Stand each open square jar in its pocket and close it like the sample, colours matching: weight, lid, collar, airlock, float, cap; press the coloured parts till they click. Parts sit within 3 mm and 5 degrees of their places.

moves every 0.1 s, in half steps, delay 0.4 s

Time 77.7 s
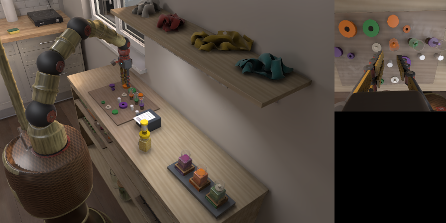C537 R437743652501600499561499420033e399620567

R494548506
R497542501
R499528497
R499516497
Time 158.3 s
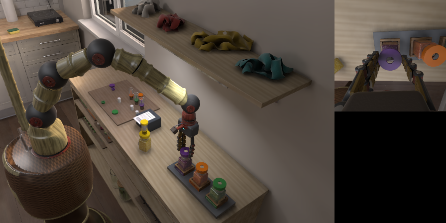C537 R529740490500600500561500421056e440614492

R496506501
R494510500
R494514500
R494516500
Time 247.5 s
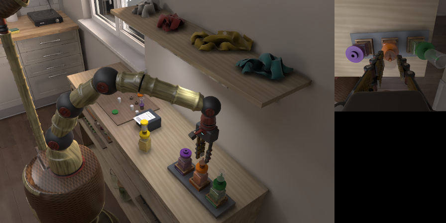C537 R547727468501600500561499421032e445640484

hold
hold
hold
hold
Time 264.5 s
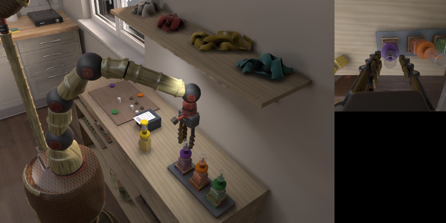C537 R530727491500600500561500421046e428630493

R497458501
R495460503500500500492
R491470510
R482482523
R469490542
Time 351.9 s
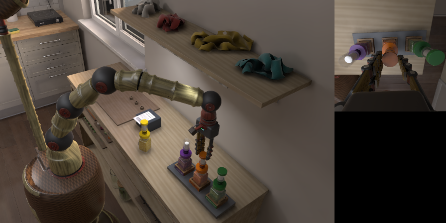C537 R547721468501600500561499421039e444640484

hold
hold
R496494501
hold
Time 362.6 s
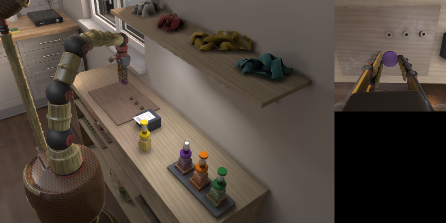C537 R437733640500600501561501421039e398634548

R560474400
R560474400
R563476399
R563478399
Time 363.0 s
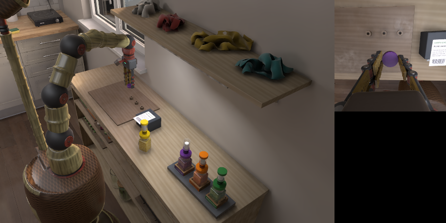C537 R450727621499600501561501421039e399628534

R565480399
R563482399
R565484399
R563486399499500497500
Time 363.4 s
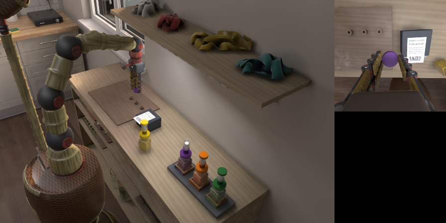C537 R463723601499600501561501421039e399625523

R565486399
R565488397
R565492397
R565494397
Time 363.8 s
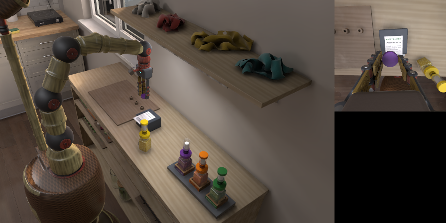C537 R475720581499600501561501421039e399623515

R565492399
R563492399
R563492399
R565494397
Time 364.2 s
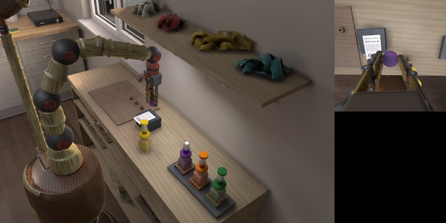C537 R488719561500600501561501421039e400622509

R565494397
R565492399
R562492401
R562492402
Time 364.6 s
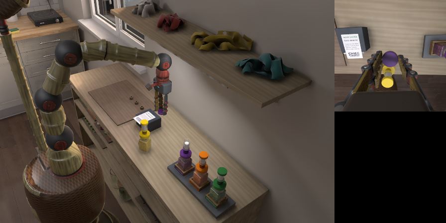C537 R501718540499600501561501421039e405622505

R561494404
R557494409
R552494418
R544494430
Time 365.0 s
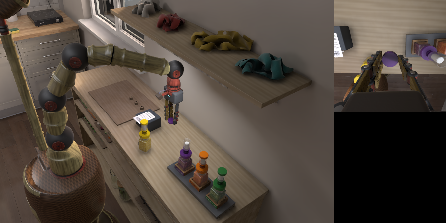C537 R514717520499600501561501421039e412624502

R537494440
R528494452
R520494465
R513496475
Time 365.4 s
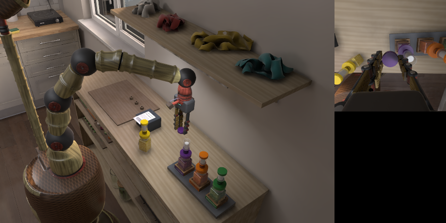C537 R525716502499600501561501421039e421627497

R507496485
R503496492
hold
hold
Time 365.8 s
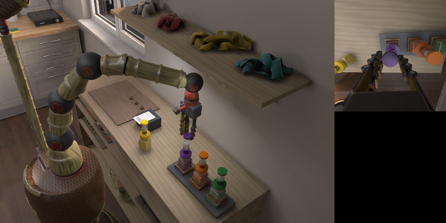C537 R531716493499600500561500421039e427629494

hold
hold
hold
R494498504
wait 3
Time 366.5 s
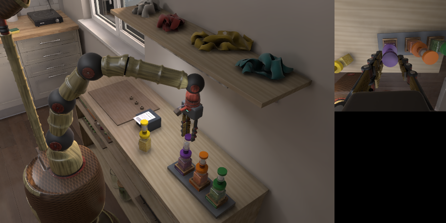C537 R532716492500600500561500421039e428630494

hold
R494498498
R491498497
R487498494
R487500494
R489502494
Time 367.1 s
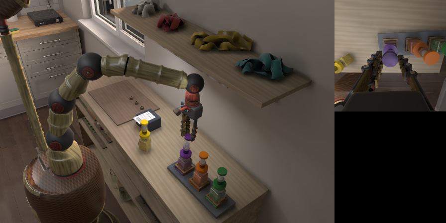C537 R532716492500600500561500421039e428630494

R493504496
R496504499
R496506499
R497508501
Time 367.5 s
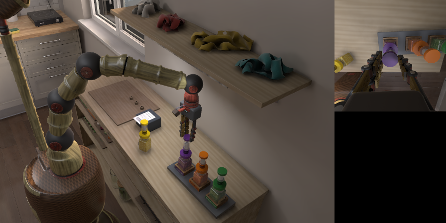C537 R530717491500600500561500421039e427629493

R497506501
R496502501
R496498501
hold
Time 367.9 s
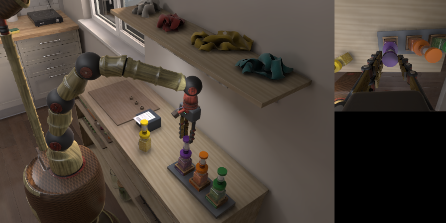C537 R530718491500600500561500421039e427629493

hold
R498500499
R498504499
R496508501
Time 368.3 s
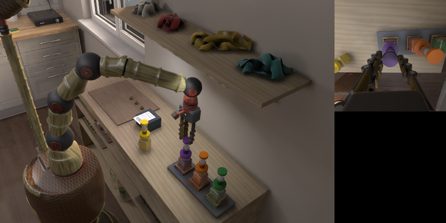C537 R530720491500600500561500421039e427630493

R496508501
R496510501
R496514501
R496520501
R496524501
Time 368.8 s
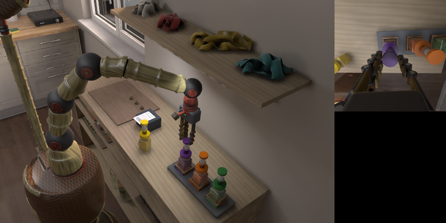C537 R530721491500600500561500421039e427630493

R496526501
hold
hold
R496514501
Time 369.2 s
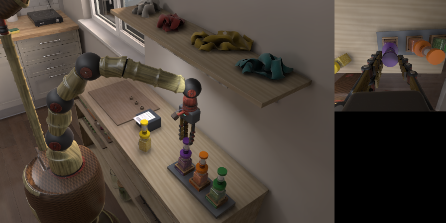C537 R530721491501600500561500421039e427630493

R496506501
R496500501
R496496501500500500514
hold
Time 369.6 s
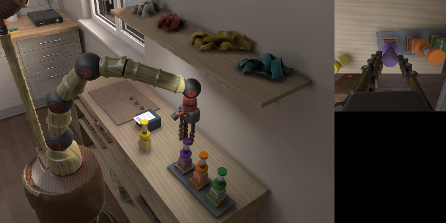C537 R530721491501600500561499421039e427630493

R494494500
hold
hold
hold
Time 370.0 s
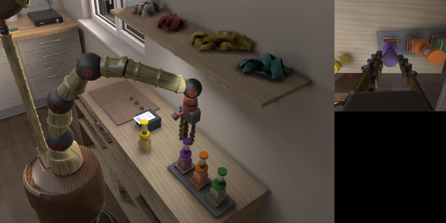C537 R530721491500600500561500421039e427630493

hold
hold
hold
R489494494503500499500
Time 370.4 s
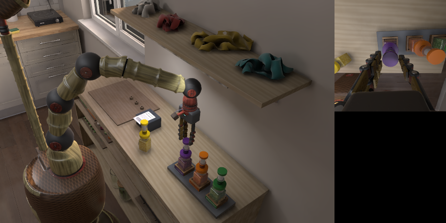C537 R530721491500600500561500421048e426630493

R477492486503500497540
R459492470507500492540
R447494457508500488540
R445500442509500486540
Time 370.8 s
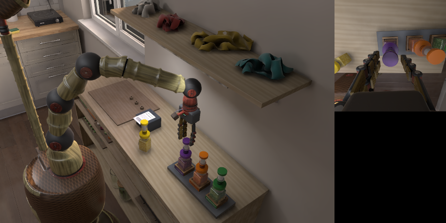C537 R530721491500600500561500421053e427630493

R451506431509500486540
R465512421511500487540
R475516416510500489540
R481518412510500489540
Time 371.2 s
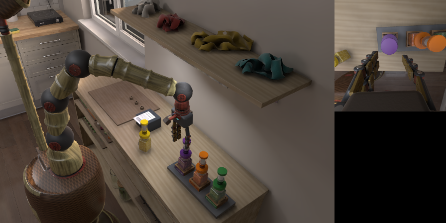C537 R522720484506600505561500421064e418626491

R483518412509500486539
R481518412509500486500
R480516413509500486500
R481516422506500487500
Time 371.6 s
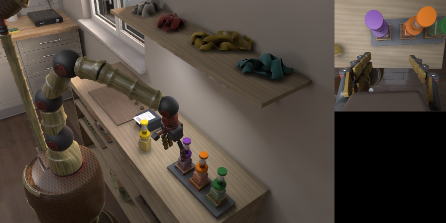C537 R515724468515598512561500421098e409624487

R486514434505500491500
R489508456504500495500
R492502472501502496500
hold
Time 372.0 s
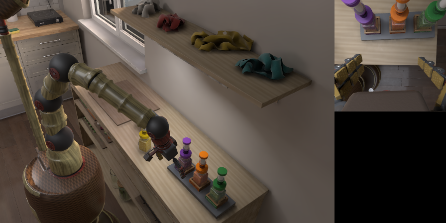C537 R512728450524595520561501421132e407625481

hold
hold
hold
hold
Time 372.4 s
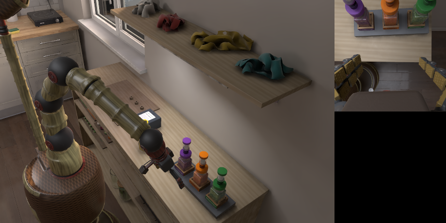C537 R511730441528593522561500421132e408626476

hold
hold
hold
hold
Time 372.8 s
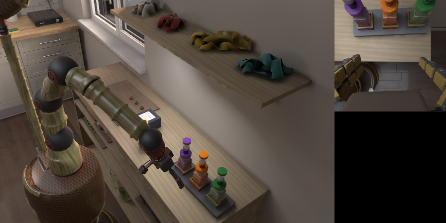C537 R510730441528594521561500420132e407626477

hold
hold
hold
hold
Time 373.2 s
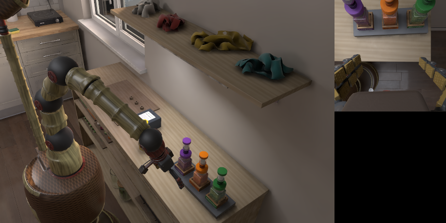C537 R510730441528594521561500420132e407626477

hold
hold
hold
hold
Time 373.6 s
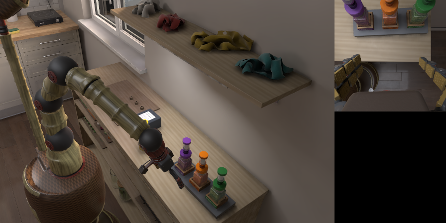C537 R510730441528594521561500420132e407626477

done
